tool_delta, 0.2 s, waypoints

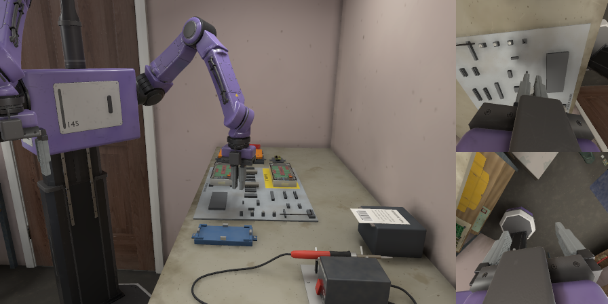R -418 210 588, 0 100 0, -70 0 -72, 94. L 31 363 918, 0 100 1, -95 0 32, 12. Base. Camera 439, 0 27 96, 100 1 0

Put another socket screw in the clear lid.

R500500500500500500500 L526473500500501445500 B500500500
